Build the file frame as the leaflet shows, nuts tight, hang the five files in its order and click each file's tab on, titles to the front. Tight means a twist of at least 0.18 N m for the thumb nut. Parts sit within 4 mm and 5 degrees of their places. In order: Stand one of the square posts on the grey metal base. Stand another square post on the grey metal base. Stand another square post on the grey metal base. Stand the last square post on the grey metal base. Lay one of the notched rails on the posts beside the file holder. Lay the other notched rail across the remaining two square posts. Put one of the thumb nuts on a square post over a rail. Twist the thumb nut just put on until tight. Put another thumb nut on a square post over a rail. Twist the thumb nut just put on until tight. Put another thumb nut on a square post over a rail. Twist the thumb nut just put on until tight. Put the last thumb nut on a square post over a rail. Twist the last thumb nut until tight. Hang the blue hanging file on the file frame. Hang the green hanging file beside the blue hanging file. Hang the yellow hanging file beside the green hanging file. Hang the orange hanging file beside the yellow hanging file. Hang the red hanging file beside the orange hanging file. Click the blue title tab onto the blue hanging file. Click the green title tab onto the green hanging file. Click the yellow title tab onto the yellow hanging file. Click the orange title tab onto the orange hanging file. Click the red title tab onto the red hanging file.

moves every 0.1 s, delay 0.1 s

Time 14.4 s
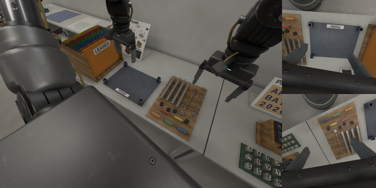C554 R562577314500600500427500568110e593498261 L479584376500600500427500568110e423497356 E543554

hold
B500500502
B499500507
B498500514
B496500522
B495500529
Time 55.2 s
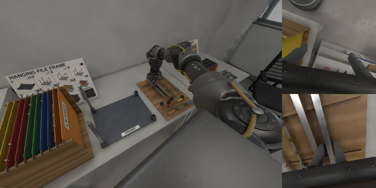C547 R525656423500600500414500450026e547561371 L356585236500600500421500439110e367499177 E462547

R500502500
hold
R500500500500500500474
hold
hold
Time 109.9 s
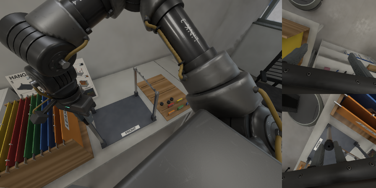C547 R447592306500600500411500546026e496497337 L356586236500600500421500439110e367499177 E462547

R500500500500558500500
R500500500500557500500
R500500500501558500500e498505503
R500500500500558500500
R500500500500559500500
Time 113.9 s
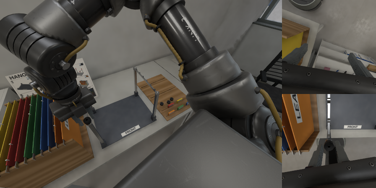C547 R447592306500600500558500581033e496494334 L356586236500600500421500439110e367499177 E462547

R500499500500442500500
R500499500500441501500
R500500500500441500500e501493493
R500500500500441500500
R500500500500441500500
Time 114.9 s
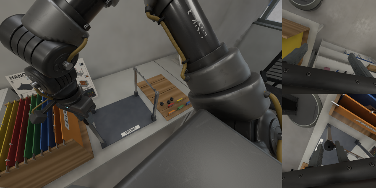C547 R447592306500600500400500503033e497487326 L356586236500600500421500439110e367499177 E462547

R500500500500441500500
R501500500500442500500
R500499500500445500500
R500500500500464500500e500495492
R500500500
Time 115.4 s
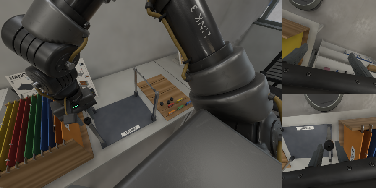C547 R447592306500600500429500429033e497484322 L356586236500600500421500439110e367499177 E462547

hold
R500499501500500500500
R500500501
hold
R501500500500512500481
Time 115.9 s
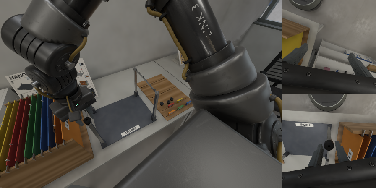C547 R447592306500600500430500428033e497484322 L356586236500600500421500439110e367499177 E462547

R501500500500534500500
R500500500500551500500
R500500500500558500500
R500500500500559500500e499506507
R500500500500558500500
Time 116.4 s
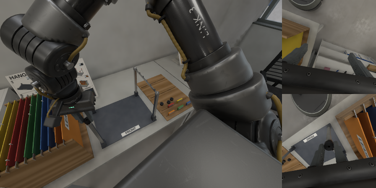C547 R447592306500600500400500500026e497486326 L356586236500600500421500439110e367499177 E462547

R500500499500558500500
R500500500500558500500e500506507
R500500500500558500500
R500500500500559500500
R500500500500559500500
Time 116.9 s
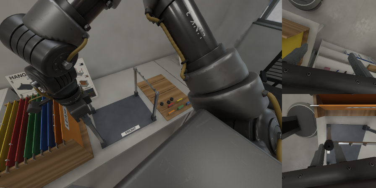C547 R447592306500600500448500585026e497490330 L356586236500600500421500439110e367499177 E462547

R500500500500558500500e499506506
R500500500501557500500
R500500500501558500500
R500500500500559500500
R500500501500559500500e500506506
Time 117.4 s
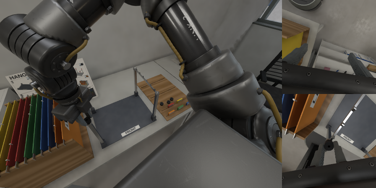C547 R447592306500600500554500584026e497494334 L356586236500600500421500439110e367499177 E462547

R501500500500558500500
R501500500501558500500
R501500500501559500500
R500500500500558500500e498506504
R500500500500558500500
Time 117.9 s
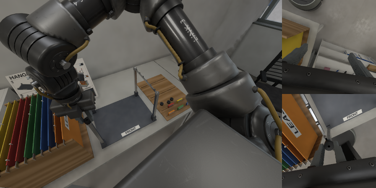C547 R447592306500600500600500509026e496497337 L356586236500600500421500439110e367499177 E462547

R500500500500559500500
R500500500500559500500e499507505
R500500500500558500500
R500500500500559500500
R500500500500559500500e499507505
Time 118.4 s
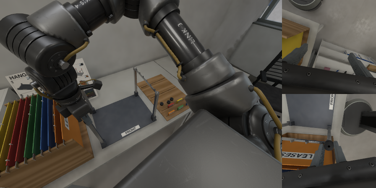C547 R447592306500600500558500419026e495501339 L356586236500600500421500439110e367499177 E462547

R500500500500558500500
R501500500500558500500
R501500500500546500500
R500500500500525500500
hold
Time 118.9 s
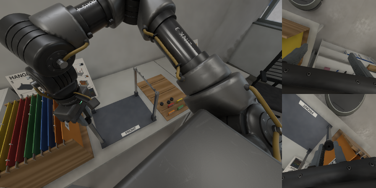C547 R447592306500600500480500402026e495504341 L356586236500600500421500439110e367499177 E462547

hold
R500500500500477500515e502494497
R500500500500455500508
R501500500500443500500
R501500500500442500500e502492496
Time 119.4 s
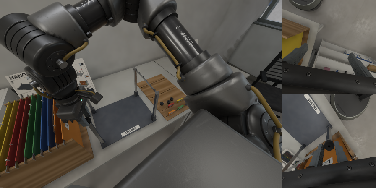C547 R447592306500600500529500404034e495502340 L356586236500600500421500439110e367499177 E462547

R500500500500441500500
R500500500500441500500
R500500500500441500500e502492495
R501500500500442500500
R500499500500442500500
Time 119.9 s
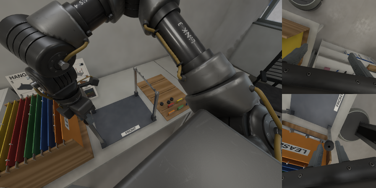C547 R447592306500600500599500485034e496498337 L356586236500600500421500439110e367499177 E462547

R500500500500441500500e502492494
R500500500500441500500
R501500500500442500500
R500499500500441500500e501492494
R500499500500442500500
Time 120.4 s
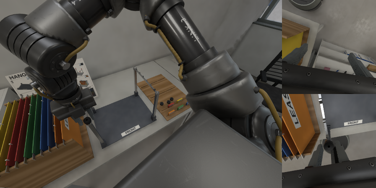C547 R447592306500600500572500570034e496495334 L356586236500600500421500439110e367499177 E462547

R500500500500442500500
R500500500499442500500e502493494
R500500501500442500500
R500499500500442500500
R501500500500442500500
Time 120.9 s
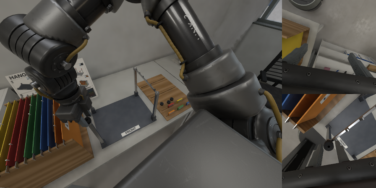C547 R447592306500600500477500597034e497491331 L356586236500600500421500439110e367499177 E462547

R500500500500443500500e501492492
R500500500500442500500
R500500500500442500500
R501500500499442500500e501493493
R501500500499442500500
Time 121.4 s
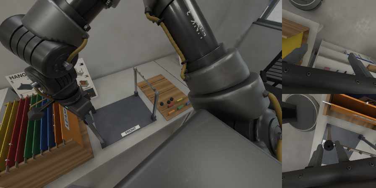C547 R447592306500600500405500531034e497488327 L356586236500600500421500439110e367499177 E462547

R500499500500442500500
R500499500500442500500
R500500500500441500500e500493490
R500500500500446500500
R501500500500465500500
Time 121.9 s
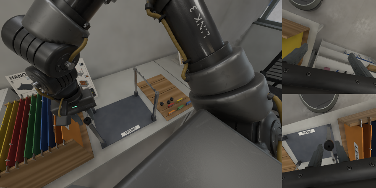C547 R447592306500600500427500432034e497484323 L356586236500600500421500439110e367499177 E462547

R501500500500486500500
hold
R500500500500500500500
hold
hold
R500500500500523500481
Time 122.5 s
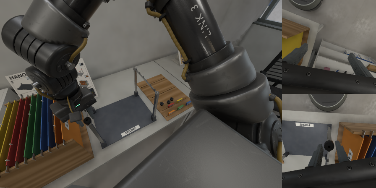C547 R447592306500600500431500427034e497484322 L356586236500600500421500439110e367499177 E462547

R500500501500546500500
R500500501500557500500
R500500500500558500500e500505506
R500500500500558500500
R500500500500559500500
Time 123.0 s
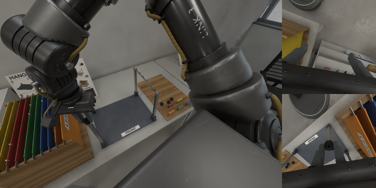C547 R447592306500600500400500509024e497487326 L356586236500600500421500439110e367499177 E462547

R500500500500559500500
R500500500500558500500e499505506
R501500500500558500500
R501500500500559500500
R500500500500559500500
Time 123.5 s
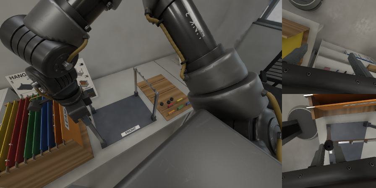C547 R447592306500600500457500590024e497490331 L356586236500600500421500439110e367499177 E462547

R500500500500558500500e498506505
R500500500500559500500
R500500500500559500500
R500500500500558500500
R500500500500559500500e499506504
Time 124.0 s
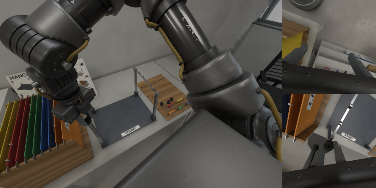C547 R447592306500600500554500584024e496495334 L356586236500600500421500439110e367499177 E462547

R500500500500559500500
R500500500500559500500
R500500500500558500500
R500500500500558500500e499506504
R500500500500559500500
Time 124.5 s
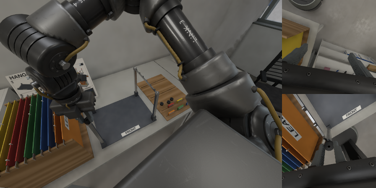C547 R447592306500600500600500497024e496498337 L356586236500600500421500439110e367499177 E462547

R500500500500558500500
R500500500500558500500
R500500500500558500500e499506504
R501500500500559500500
R501500500500558500500
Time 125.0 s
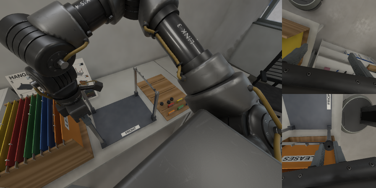C547 R447592306500600500541500409024e495501339 L356586236500600500421500439110e367499177 E462547

R500500500500558500500
R500500500500554500500e498504502
R500500500500535500500
R501500500500515500500
hold
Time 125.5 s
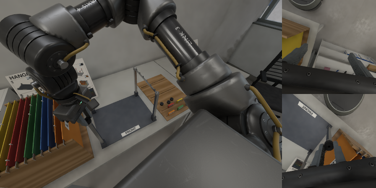C547 R447592306500600500480500402024e495504341 L356586236500600500421500439110e367499177 E462547

R500500500
hold
R500500500500487500515
R500500500500466500509
R500500500500449500500
R500500500500443500500e501492495
